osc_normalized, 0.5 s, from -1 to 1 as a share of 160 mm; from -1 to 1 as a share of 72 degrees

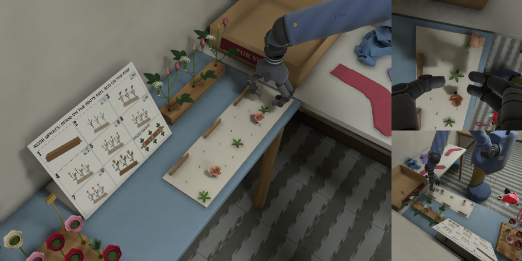R 129 -934 67, -1 3 -100, -62 79 3, 44, tips 0 -34 159, 15 32 160, -15 32 160. Base. Camera 730 -60 1183, -22 -58 -78, -94 35 0

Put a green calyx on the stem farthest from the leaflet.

[0.050, 0.032, -0.249, 0.000, 0.000, 0.000, 0.42, 0.000, 0.000, 0.000, 0.000, 0.000, 0.000, 0.000, 0.000, 0.000, 0.000, 0.000, 0.000]
